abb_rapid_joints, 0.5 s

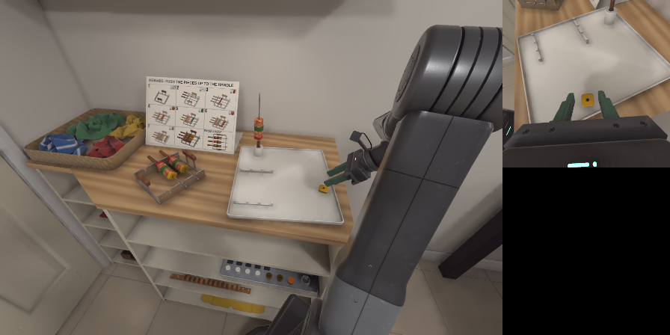R joints -12 30 85 44 73 71, 481 195 190, -17 65 -74, 97 25 0, 45. Torso joints 380. Base. Head 40 39. Camera -103 55 673, 60 49 -63, 64 -77 0
MoveAbsJ [-12.1,30.2,85.0,44.3,73.2,71.0], vmax, fine, tool0;
g_MoveTo 44.6;
Set_torso [380.0];
Set_base [0.0,0.0,0.0];
Set_head [39.6,39.0];

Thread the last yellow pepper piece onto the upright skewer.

MoveAbsJ [-12.7,31.2,85.7,44.8,71.6,70.1], vmax, fine, tool0;
Set_head [39.5,39.0];
